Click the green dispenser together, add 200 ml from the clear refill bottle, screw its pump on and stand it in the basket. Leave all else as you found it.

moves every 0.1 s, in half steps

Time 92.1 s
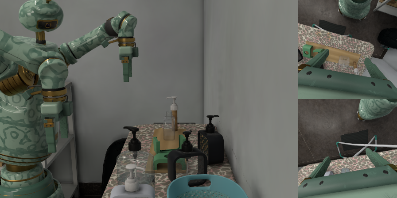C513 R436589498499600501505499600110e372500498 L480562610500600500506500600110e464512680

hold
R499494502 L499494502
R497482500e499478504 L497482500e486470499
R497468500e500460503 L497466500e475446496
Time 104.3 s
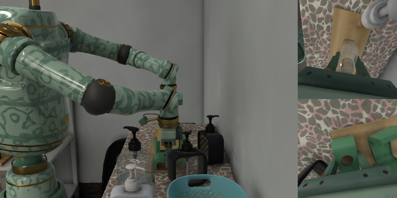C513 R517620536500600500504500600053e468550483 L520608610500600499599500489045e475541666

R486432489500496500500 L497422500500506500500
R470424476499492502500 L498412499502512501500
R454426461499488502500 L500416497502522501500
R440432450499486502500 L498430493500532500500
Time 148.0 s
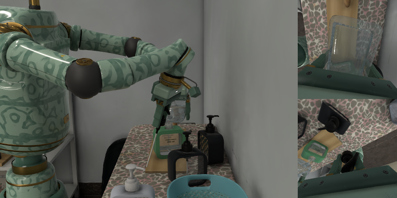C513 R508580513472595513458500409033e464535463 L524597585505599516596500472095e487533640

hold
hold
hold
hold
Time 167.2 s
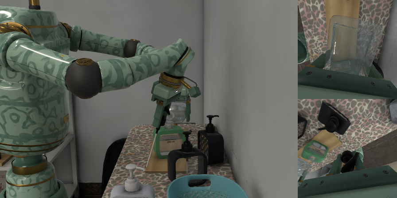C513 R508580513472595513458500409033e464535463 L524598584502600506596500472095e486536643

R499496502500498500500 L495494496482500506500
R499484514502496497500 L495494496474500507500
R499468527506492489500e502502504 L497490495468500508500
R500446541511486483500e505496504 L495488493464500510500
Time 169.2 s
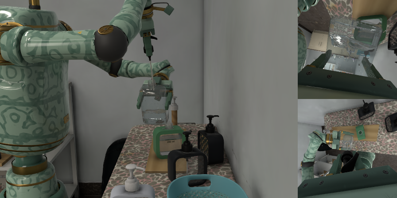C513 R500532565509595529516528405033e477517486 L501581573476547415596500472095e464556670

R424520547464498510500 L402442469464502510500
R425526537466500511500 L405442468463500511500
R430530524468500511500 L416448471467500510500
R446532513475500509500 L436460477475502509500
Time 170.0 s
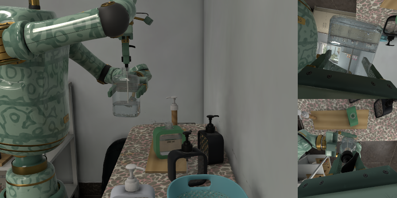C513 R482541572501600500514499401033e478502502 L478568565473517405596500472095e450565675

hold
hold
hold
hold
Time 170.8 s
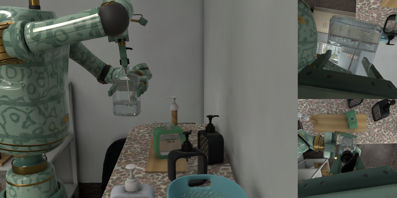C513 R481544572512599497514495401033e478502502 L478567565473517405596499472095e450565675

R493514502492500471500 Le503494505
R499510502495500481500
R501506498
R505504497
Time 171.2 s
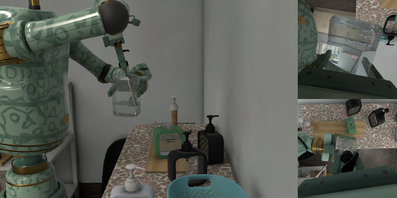C513 R481546572524597493513490401033e478500504 L478567565473518405596500472095e451564675

R511504496
R515504491
R513504490500500503500
R511504496503500512500
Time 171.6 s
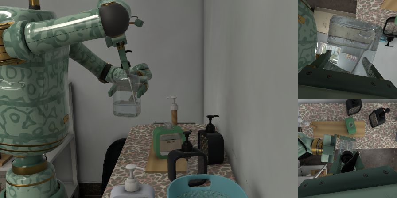C513 R483546572520598495514492401033e479502503 L479568565472518406596502472095e451564675

R511504506505500522500
R507504501509500527500
R503504492509500527500
R499506494505500517500
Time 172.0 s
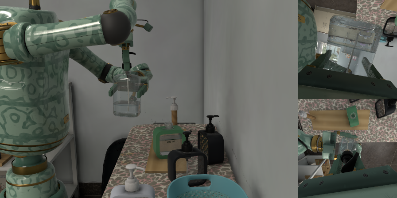C513 R483547572500600500515500401033e479507501 L479568565472518406596502472095e451564675

R496506502
R493506505
R493504502
hold
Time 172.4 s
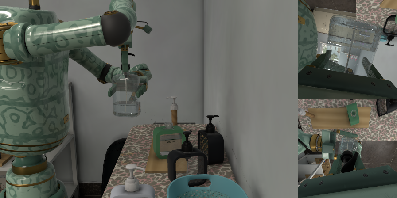C513 R481548572500600500515500401033e479508501 L478568565473517405596499472095e451565675

hold
hold
hold
R498500499
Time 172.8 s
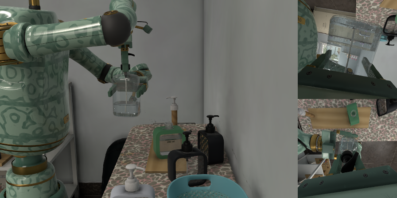C513 R481548572500600500515500401033e479508501 L478567565473517405596499472095e451565675

hold
hold
hold
R500504500
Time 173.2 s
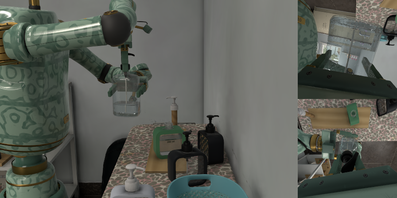C513 R481548572500600500515500401033e479508501 L478567565473518405596499472095e451565675

R500506500500508500500
R500504500499546502500
R498504499499588502500e495468493
R497504500499608502500
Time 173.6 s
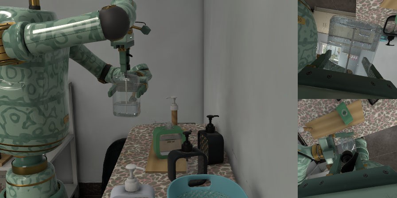C513 R481548572500600500473500404033e479504500 L478568565472518406596500472095e451565675

R497504500499612502500
R499504502499614502500
R497504500500614503500
R497504500499614504500
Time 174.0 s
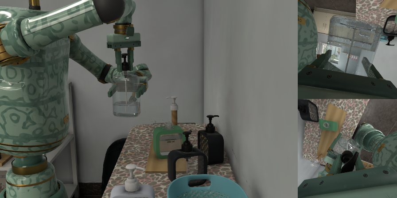C513 R481548572500600500411500455033e476493499 L478568565472518406596499472095e451565675

R497504500499614504500
R497504500499614504500
R496506502500614503500
R494506501500614503500
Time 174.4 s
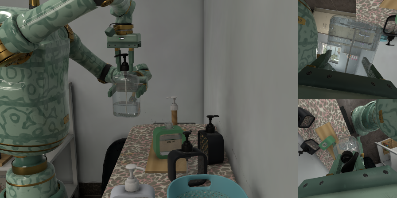C513 R482548572501600500407501536033e471481501 L478568565472518406596499472095e451565675

R494506501499612504500
R493506502499612504500
R495506503499614504500 L502494501
R493506502499614504500
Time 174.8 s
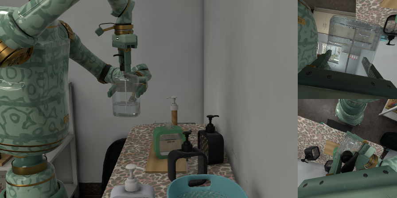C513 R482548572501600499463501593033e465471505 L478568565472517405596498472095e451565676

R493506502500608503500e482474516
R493506502500582503500
R494506501502550504540e502502501
R495506503502524501540
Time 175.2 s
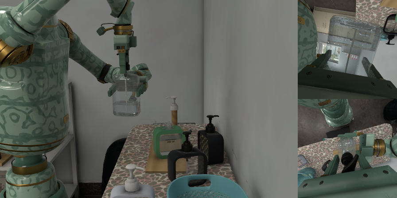C513 R481549572500600500513500599068e462467508 L478567565473517405596499472095e450565675

R499502502502508501540
R498498499500502500531
R498498499
hold
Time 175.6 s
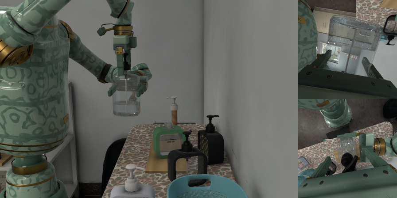C513 R481549572500600500515500599104e462467508 L478567565473517405596499472095e451564675

R499500502500492500500
R500500500500454500500
R498498499501412498500
R498498499501390498500
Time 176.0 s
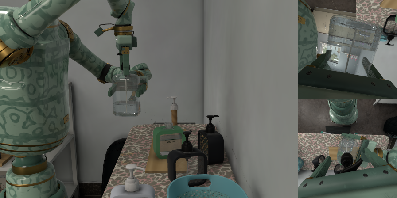C513 R481549572500600500472500596104e465471505 L478567565473517405596500472095e451564676

R498498499502388497500
R500498500502388497500
R501500498500388497500
R500500500500388497500
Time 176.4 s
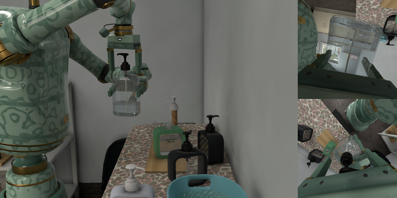C513 R481549572500600500410500544104e472483501 L478567565473518405596500472095e451564676

R498500499500388497500
R498500499500388497500
R498500499501388498500
R500500500501388498500
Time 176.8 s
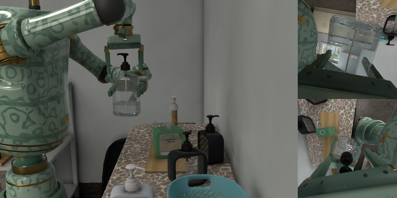C513 R481549572499600500407500463104e476494499 L478567565473517405596499472095e451564676

R501500498501388496500
R498500499501388496500
R498498499500390497500e511554506
R498498499500408497500
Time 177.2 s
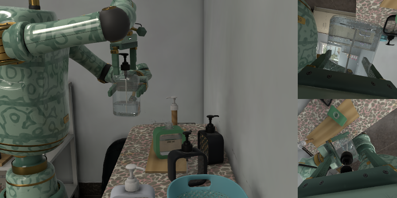C513 R481549572500600500463500407104e479505500 L478567565473517405596499472095e451564675

R500500500501434498500
R497500500500464500500
R497500500
hold
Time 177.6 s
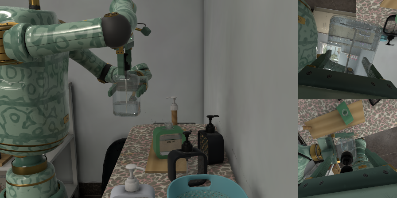C513 R481549572500600500485500401104e479509501 L478567565473517405596499472095e451564675

R500500500500502500460
R500500500500500500460
R498500499500500500460
R498498499501500498460
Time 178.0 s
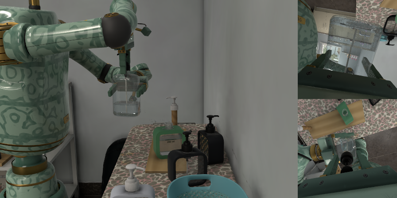C513 R481549572500600500485500401038e479509501 L478567565473517405596500472095e451564675

R498498499501500498469
R498498499500500500500
hold
hold
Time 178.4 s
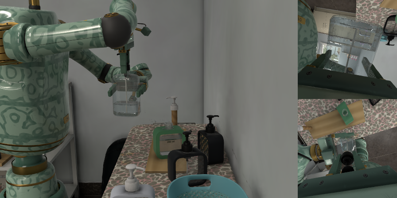C513 R481549572500600500485500401033e479509501 L478567565473518405596500472095e451564675

R499500502500546500500
R499500502499592502500
R497498500499612502500e491448495
R497498500499614502500
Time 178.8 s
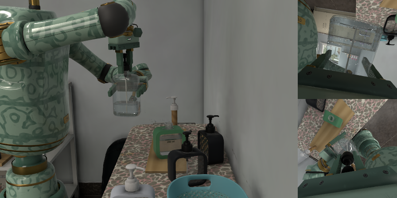C513 R481549572500600500429500430033e478502500 L478567565473518405596499472095e451564675

R497500500499614502500
R497500500499612502500
R497498500499612502500
R497498500499612502500
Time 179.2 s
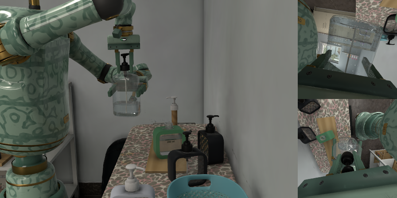C513 R481549572500600500400500506033e475490499 L478567565473517405596498472095e451565675

R497500500498612503500
R496500502498612503500e480454512
R496500502498614503500
R496500502498614503500
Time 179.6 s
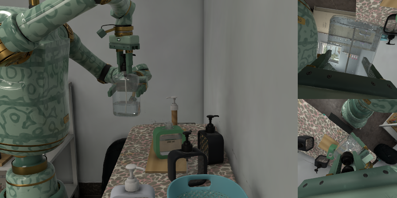C513 R482550572500600500437500578033e471480501 L478567565473517405596499472095e450565675

R496500502498612503500
R494502501498608503500
R494502501499594502500
R494500501499574502540
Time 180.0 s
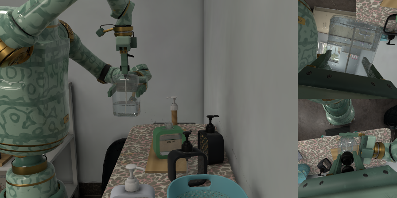C513 R482550572501600500506500600033e464470506 L478567565473517405596498472095e450565675

R494500501500542503540
R496502502499514502540
R500500500499502502533
hold
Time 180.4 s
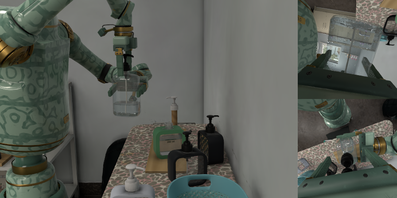C513 R482550572500600500519500598104e463468507 L478567565473517405596500472095e451564675

hold
R497500500500492500500
R497498500501454498500
R498498499501412498500
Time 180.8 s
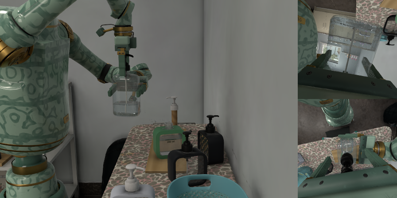C513 R481550572500600500496500600104e464470506 L478567565473517405596499472095e451564675

R500498497500392497500
R501500498501390496500
R500500500502390497500
R498500499501388498500
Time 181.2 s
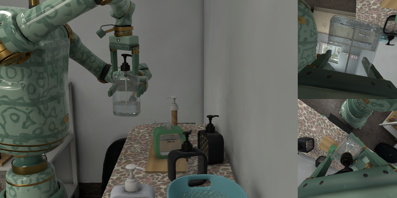C513 R481550572500600500425500566104e471481501 L478567565473517405596499472095e451564676

R498498499500388497500
R500498500501390496500
R500500500500390497500
R500500497500390497500
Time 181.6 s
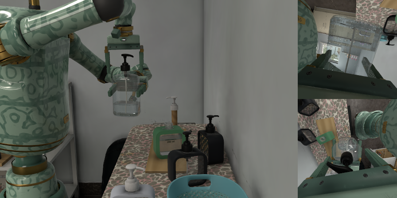C513 R481550572500600500401500489104e475491500 L478567565473517405596499472095e451564676

R498500499500390497500
R498500499501390498500
R500500500501390498500
R501500498501394496500
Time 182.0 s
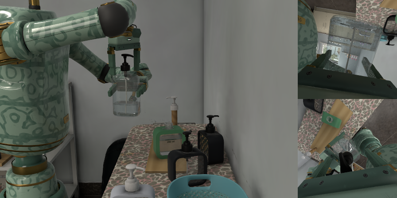C513 R482550572500600500440500420104e478502500 L478567565473517405596500472095e451564675

R498500499500420497500
R497500500501452498500
R499498502500478500500
hold
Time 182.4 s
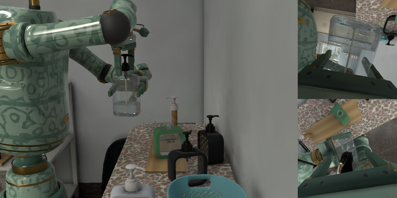C513 R481550572500600500468500405104e479507500 L478567565473517405596499472095e451564675

hold
R498500499501502498460
R498500499501502498460
R498500499500500500460
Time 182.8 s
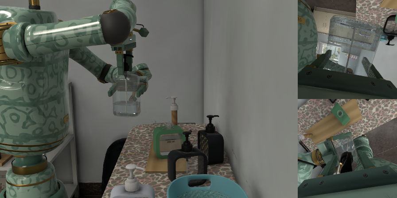C513 R481550572500600500468500405062e479507500 L478567565473517405596500472095e451564675

R497498500500500500460
R497498500500500500468
hold
hold
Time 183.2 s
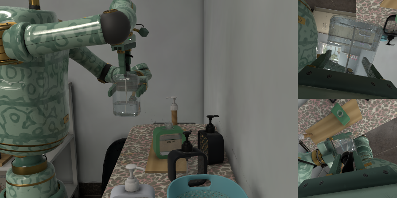C513 R481550572500600500468500405033e479507500 L478567565473518405596499472095e451564675

hold
R499500502499546502500
R499500502499592502500e494464498
R497498500499610502500
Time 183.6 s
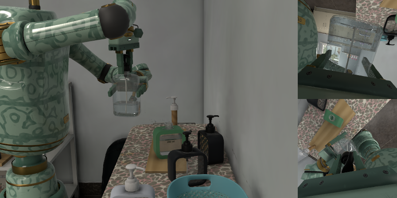C513 R481550572500600500432500427033e479503500 L478567565473517405596499472095e451564675

R497498500500610503500
R497500500500610503500
R497500500498612503500
R497500500498612503500
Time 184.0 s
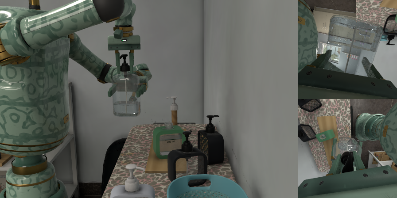C513 R482550572500600500400500501033e476492499 L478567565473517405596499472095e450565675

R496500502499610502500
R496500502499610502500
R496500502499612504500
R496500502499612504500
